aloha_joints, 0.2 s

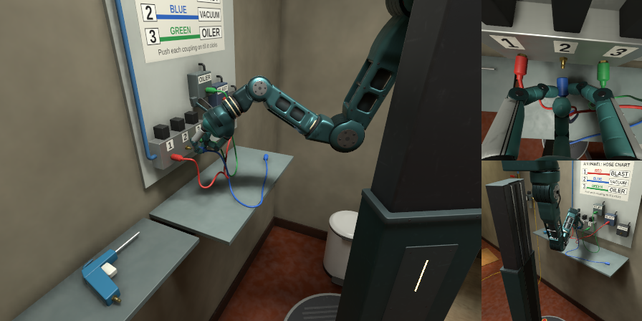R joints -79 12 111 22 -67 126, 160 499 165, 26 46 -85, 60 -76 -23, 20, tips 0 -14 146, 16 9 152, 18 -11 99. Torso joints 820. Base. Camera -584 418 502, 89 -3 -45, -5 -100 -2
[-1.387, 0.216, 1.942, 0.379, -1.176, 2.198, 0.13, 0.000, -0.014, 0.146, 0.016, 0.009, 0.152, 0.018, -0.011, 0.099, 0.820, 0.000, 0.000, 0.000]

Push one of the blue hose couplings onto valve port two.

[-1.388, 0.215, 1.943, 0.378, -1.176, 2.199, 0.03, 0.000, -0.001, 0.138, -0.003, -0.002, 0.140, 0.019, -0.010, 0.099, 0.820, 0.000, 0.000, 0.000]
